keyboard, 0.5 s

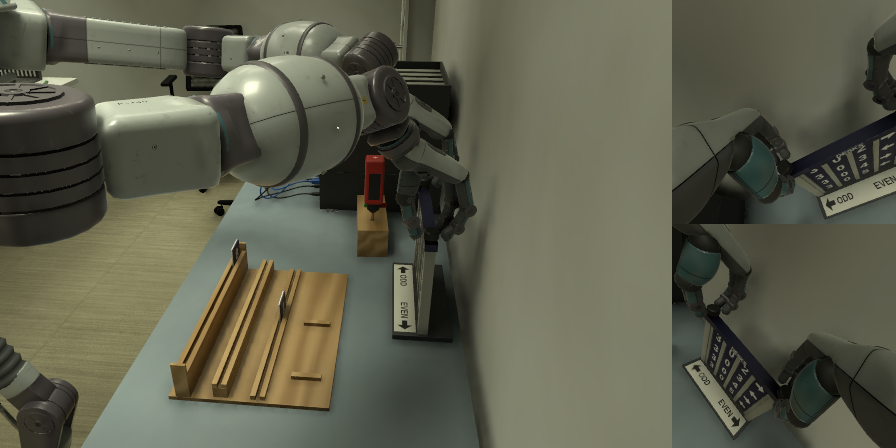R 155 422 778, 0 100 -2, 97 0 25, 28, tips 21 34 153, 30 82 155, 6 82 155. L 178 423 994, 0 100 0, -100 0 1, 28, tips 21 -34 153, 30 -82 155, 6 -82 154. Base. Camera 1433, 0 47 88, 100 0 0

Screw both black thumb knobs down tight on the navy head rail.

R> a1 s2 q35 x1 L> d2 q35
